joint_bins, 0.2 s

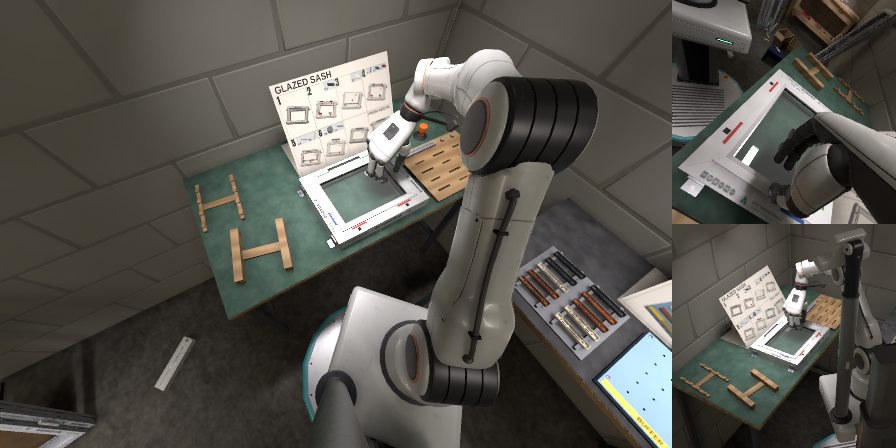R joints -14 33 85 -6 91 -159, 581 182 67, 16 -14 -98, -73 65 -21, 32, tips 21 40 176, 34 94 178, 9 93 178, -14 57 94, -31 56 84. Torso joints 470. Base. Camera 4 178 698, 46 15 -87, 32 -95 0

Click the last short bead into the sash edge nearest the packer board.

128 130 128 129 126 128 60 128 128 128 128 128 128 128 128 128 128 128 128 128 128 128 128 128 128 128
